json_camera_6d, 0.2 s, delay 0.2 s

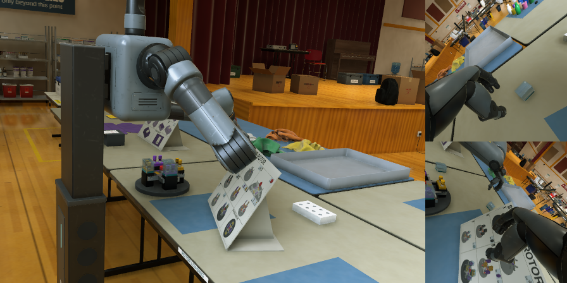R 47 32 1491, -8 97 22, 46 -16 87, 45, tips 17 16 123, 26 78 125, 6 77 125, -13 40 67. L 123 51 1884, -8 97 21, -86 4 -50, 45, tips 17 -16 124, 26 -77 125, 6 -78 124, -13 -40 66. Base. Camera 1425, 8 -97 -23
{"right": {"position": [0.047, 0.032, 1.491], "rotation": [-0.884, -0.168, 0.435, 0.460, -0.162, 0.873], "gripper": 0.045, "thumb": [0.017, 0.016, 0.123], "index": [0.026, 0.078, 0.125], "middle": [0.006, 0.077, 0.125], "ring": [-0.013, 0.040, 0.067]}, "left": {"position": [0.123, 0.051, 1.884], "rotation": [0.499, 0.225, -0.837, -0.863, 0.037, -0.504], "gripper": 0.045, "thumb": [0.017, -0.016, 0.124], "index": [0.026, -0.077, 0.125], "middle": [0.006, -0.078, 0.124], "ring": [-0.013, -0.040, 0.066]}, "base": [0.000, 0.000, 0.000]}

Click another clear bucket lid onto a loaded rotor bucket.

{"right": {"position": [0.047, 0.032, 1.491], "rotation": [-0.884, -0.169, 0.435, 0.460, -0.162, 0.873], "gripper": 0.045, "thumb": [0.017, 0.016, 0.123], "index": [0.026, 0.078, 0.125], "middle": [0.006, 0.078, 0.125], "ring": [-0.013, 0.040, 0.066]}, "left": {"position": [0.173, 0.121, 1.869], "rotation": [0.664, 0.217, -0.715, -0.743, 0.094, -0.662], "gripper": 0.044, "thumb": [0.017, -0.016, 0.124], "index": [0.026, -0.077, 0.125], "middle": [0.006, -0.078, 0.124], "ring": [-0.013, -0.041, 0.065]}, "base": [0.000, 0.000, 0.000]}
